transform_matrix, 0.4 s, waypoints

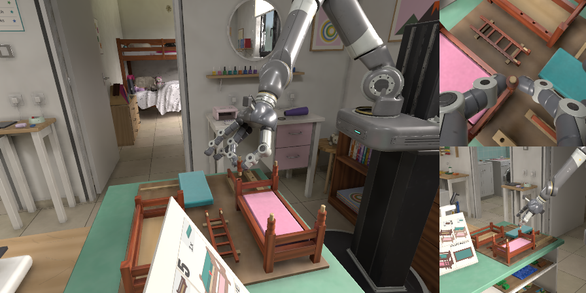R 573 243 162, 42 49 -77, 75 -66 0, 10, tips 0 -18 175, 30 94 176, 0 15 177, -30 106 172. Base. Camera 639 842 438, -1 -93 -36, -100 2 -2
matrix: 0.506 0.754 0.420 0.573 0.576 -0.657 0.487 0.243 0.643 -0.004 -0.766 0.162; gripper: 0.010; thumb: 0.000 -0.018 0.175; index: 0.030 0.094 0.176; middle: 0.000 0.015 0.177; ring: -0.030 0.106 0.172
base: 0.000 0.000 0.000

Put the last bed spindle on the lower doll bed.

matrix: 0.505 0.752 0.423 0.575 0.574 -0.659 0.486 0.245 0.645 -0.003 -0.765 0.159; gripper: 0.000; thumb: 0.000 -0.008 0.171; middle: 0.000 -0.002 0.170; ring: -0.030 0.108 0.171
